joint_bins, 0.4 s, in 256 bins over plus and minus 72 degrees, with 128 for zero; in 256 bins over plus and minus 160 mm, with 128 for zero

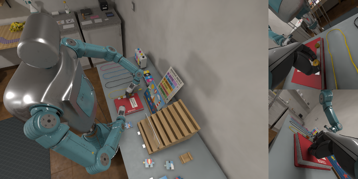R joints 41 27 -96 84 12 7 28, 321 55 37, 12 50 -86, 19 84 51, 0, tips 15 48 122, 24 52 126, 7 52 126. L joints 54 32 -80 62 103 -78 -114, 392 199 46, 1 0 -100, 70 71 0, 28, tips 17 -24 124, 24 -68 125, 6 -67 125. Torso joints 474. Base. Camera 362 -462 1020, 6 59 -80, 100 -8 1

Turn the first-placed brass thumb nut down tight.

128 128 128 128 128 128 128 0 128 128 128 128 128 128 128 128 128 113 154 133 166 117 184 205 73 128 128 128 128 128 128 128 128 128 129 128 128 128
